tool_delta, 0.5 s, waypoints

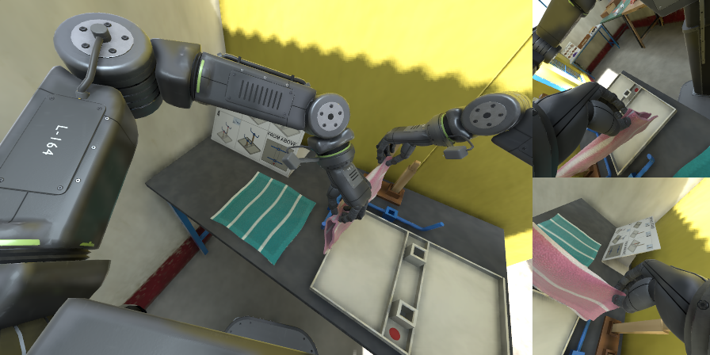R 305 364 360, 0 100 0, -69 0 73, 3, tips 14 34 103, 18 50 106, 3 49 105, -10 44 102, -23 45 92. L 147 364 210, 0 100 0, -68 0 73, 4, tips 14 -33 103, 18 -50 105, 3 -50 105, -11 -44 102, -23 -46 92. Base. Camera 611, 0 77 64, 100 0 0

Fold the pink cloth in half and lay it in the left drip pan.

R501484492500500497497t500508497i499493498m500497499r500500500l500500500 L501478492500500497496t500493498i499506498m500503499r500500500l500500500
